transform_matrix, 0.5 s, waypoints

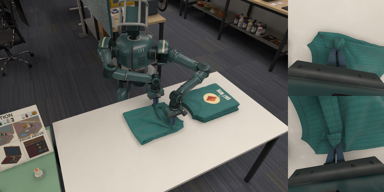R 317 192 39, 9 5 -99, 55 -84 1, 5. L 482 317 42, 12 0 -99, 55 -84 7, 6. Base. Camera 1418 261 1084, -74 -10 -66, -13 99 -1
right matrix: 0.832 0.548 0.090 0.317 0.546 -0.836 0.050 0.192 0.103 0.008 -0.995 0.039; gripper: 0.005
left matrix: 0.830 0.545 0.115 0.482 0.549 -0.836 -0.002 0.317 0.095 0.066 -0.993 0.042; gripper: 0.006
base: 0.000 0.000 0.000

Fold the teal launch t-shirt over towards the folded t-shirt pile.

right matrix: 0.832 0.548 0.087 0.317 0.546 -0.836 0.048 0.192 0.098 0.008 -0.995 0.039; gripper: 0.020
left matrix: 0.830 0.546 0.115 0.482 0.550 -0.835 -0.002 0.317 0.095 0.065 -0.993 0.042; gripper: 0.021
